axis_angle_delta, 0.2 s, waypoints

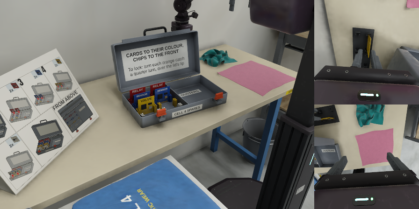R 417 -155 328, 0 0 -100, 0 -100 0, 110. L 562 70 129, -2 0 -100, -100 -5 2, 22. Base. Camera -532 871 638, 73 -44 -53, -52 -86 0

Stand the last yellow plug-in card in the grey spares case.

right position: 0.0 0.0 0.0; rotation: -0.63 -0.78 -0.01 0.1
left position: -0.5 0.1 -2.3; rotation: -0.29 -0.95 0.06 0.2
base: 0.0 0.0 0.0
